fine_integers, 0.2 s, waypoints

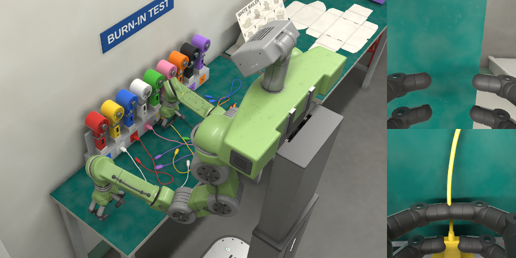R 606 -204 15, 19 0 -98, 3 100 1, 0, tips 19 -6 129, 18 4 129, -18 13 128, -18 -13 128. L 426 338 110, 0 0 -100, 0 100 0, 38, tips 18 27 131, 18 -27 131, -18 -27 130, -18 27 130. Base. Camera -348 896 1531, 40 -55 -73, -79 -61 3
60605,-20435,1510,423,29545,51,0,1856,-562,12895,1842,354,12904,-1842,1272,12784,-1842,-1306,12814,42633,33837,10981,16,31375,-36,3817,1815,2703,13106,1842,-2714,13072,-1842,-2739,13035,-1842,2734,13033,0,0,0

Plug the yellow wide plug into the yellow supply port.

61605,-20424,1910,415,29519,30,0,1844,1435,11166,1842,-2601,10069,-1842,-1639,10486,-1842,1628,10483,42759,33825,10931,11,31351,-66,3838,1870,2778,13098,1842,-2667,13053,-1842,-2788,13019,-1842,2755,13021,-12,-19,1
